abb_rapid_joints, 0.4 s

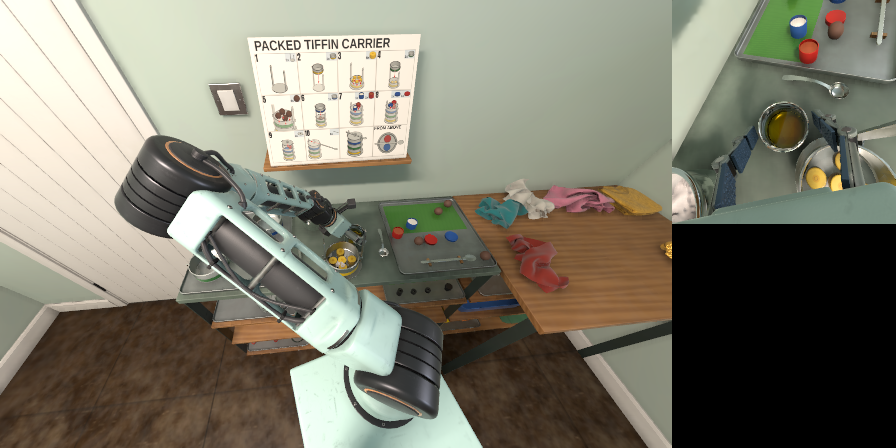R joints -49 55 -54 123 22 15 65, 472 -132 50, 16 -56 -81, -96 -27 0, 94. Torso joints 354. Base. Head -20 48. Camera -6 108 688, 63 -23 -74, -34 -94 0
MoveAbsJ [-48.7,54.8,-54.0,122.6,21.7,15.4,64.8], vmax, fine, tool0;
g_MoveTo 94.1;
Set_torso [353.7];
Set_base [0.0,0.0,0.0];
Set_head [-20.0,48.0];

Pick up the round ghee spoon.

MoveAbsJ [-48.9,54.8,-54.2,122.5,21.6,15.7,64.9], vmax, fine, tool0;
